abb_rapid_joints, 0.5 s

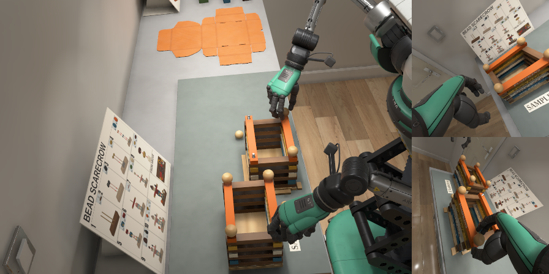R joints 139 54 -120 128 92 -47 33, 432 -75 1013, 0 0 -100, 74 67 0, 37, tips 15 21 124, 24 72 125, 7 73 126, -10 40 66, -21 39 59. L joints 140 89 -115 111 83 -71 24, 490 397 1050, 0 -1 -100, -100 1 0, 44, tips 15 -17 125, 24 -76 125, 6 -77 125, -10 -40 66, -22 -39 59. Torso joints 224. Base. Camera 624 978 1886, 4 -74 -67, -100 3 -10
T_ROB_R: MoveAbsJ [139.0,54.0,-119.9,127.9,91.9,-46.9,32.5], vmax, fine, tool0;
T_ROB_R: g_MoveTo 36.7;
T_ROB_R: Set_thumb [15.4,20.7,124.4];
T_ROB_R: Set_index [24.0,72.2,125.4];
T_ROB_R: Set_middle [6.7,72.6,125.5];
T_ROB_R: Set_ring [-9.8,40.4,65.9];
T_ROB_R: Set_little [-21.4,39.2,59.4];
T_ROB_L: MoveAbsJ [140.5,88.9,-114.9,111.3,83.4,-71.2,23.6], vmax, fine, tool0;
T_ROB_L: g_MoveTo 44.1;
T_ROB_L: Set_thumb [15.1,-17.1,124.5];
T_ROB_L: Set_index [23.9,-75.9,125.4];
T_ROB_L: Set_middle [6.3,-76.6,125.4];
T_ROB_L: Set_ring [-9.9,-40.4,65.8];
T_ROB_L: Set_little [-21.6,-39.3,59.1];
Set_torso [224.0];
Set_base [0.0,0.0,0.0];

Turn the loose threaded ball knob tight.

T_ROB_R: MoveAbsJ [110.0,50.2,-92.9,105.3,126.0,-68.4,-48.6], vmax, fine, tool0;
T_ROB_R: g_MoveTo 36.8;
T_ROB_R: Set_thumb [14.7,20.3,124.4];
T_ROB_R: Set_index [24.0,71.9,125.3];
T_ROB_R: Set_middle [6.9,73.1,125.5];
T_ROB_R: Set_ring [-9.8,40.4,66.1];
T_ROB_R: Set_little [-21.2,39.2,58.7];
T_ROB_L: MoveAbsJ [140.6,88.9,-115.0,111.3,83.4,-71.2,23.5], vmax, fine, tool0;
T_ROB_L: Set_thumb [15.2,-16.5,124.4];
T_ROB_L: Set_index [23.9,-76.0,125.3];
T_ROB_L: Set_middle [6.3,-76.7,125.3];
T_ROB_L: Set_ring [-9.9,-40.2,65.5];
T_ROB_L: Set_little [-21.3,-39.1,58.8];
